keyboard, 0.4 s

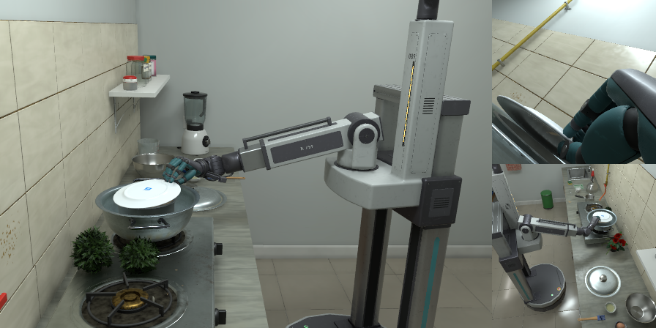R -225 490 1471, -56 47 -68, -24 -88 -41, 2, tips 14 37 123, 18 54 121, 3 54 122, -11 50 116, -27 54 107. Base. Camera 756, 1 28 96, 100 -3 0

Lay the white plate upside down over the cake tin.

> a1 f4 s2 i11 l8 z4 thumb 0 -5 0 index 0 5 2 middle 0 5 0 ring 0 4 0 little 0 4 1
